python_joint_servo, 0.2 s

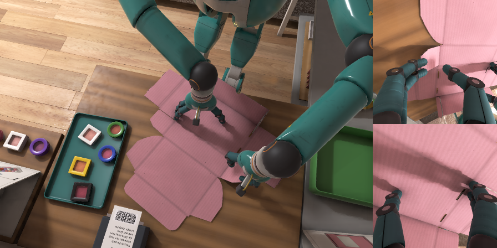R joints 106 13 -92 66 -87 71 -34, 482 103 16, 2 0 -100, 32 -95 0, 126, tips 0 -76 145, 12 74 147, -12 75 146. L joints 88 58 -71 61 -77 81 -81, 601 282 77, -5 -22 -97, -18 -96 23, 30, tips 0 24 146, 12 -23 147, -12 -23 147. Torso joints 442. Base. Camera 822 241 817, -34 -19 -92, -46 89 -1
right.servo_j([1.842, 0.233, -1.607, 1.155, -1.522, 1.247, -0.588])
right.gripper.move(0.126)
right.move_thumb(0.000, -0.076, 0.145)
right.move_index(0.012, 0.074, 0.147)
right.move_middle(-0.012, 0.075, 0.146)
left.servo_j([1.542, 1.011, -1.232, 1.059, -1.347, 1.410, -1.412])
left.gripper.move(0.030)
left.move_thumb(0.000, 0.024, 0.146)
left.move_index(0.012, -0.023, 0.147)
left.move_middle(-0.012, -0.023, 0.147)
torso.move(0.442)
base.move(0.000, 0.000, 0.000)

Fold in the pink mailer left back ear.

right.servo_j([1.825, 0.225, -1.617, 1.141, -1.528, 1.236, -0.599])
right.gripper.move(0.119)
right.move_thumb(0.000, -0.074, 0.146)
right.move_index(0.012, 0.071, 0.147)
right.move_middle(-0.012, 0.073, 0.147)
left.servo_j([1.500, 0.985, -1.228, 0.944, -1.344, 1.392, -1.522])
left.gripper.move(0.031)
left.move_thumb(0.000, 0.025, 0.145)
left.move_index(0.012, -0.025, 0.148)
left.move_middle(-0.012, -0.025, 0.148)
torso.move(0.441)
